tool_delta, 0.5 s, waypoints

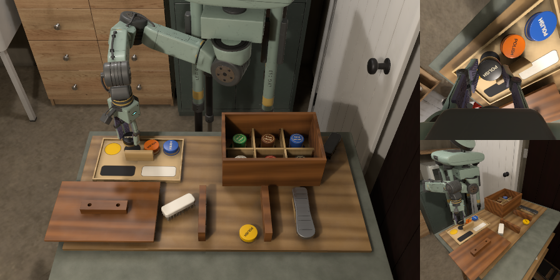R -262 1017 994, 0 100 0, 78 0 -63, 47. Base. Camera 1097, -1 72 69, 100 1 0

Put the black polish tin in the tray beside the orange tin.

R500501535500500500491
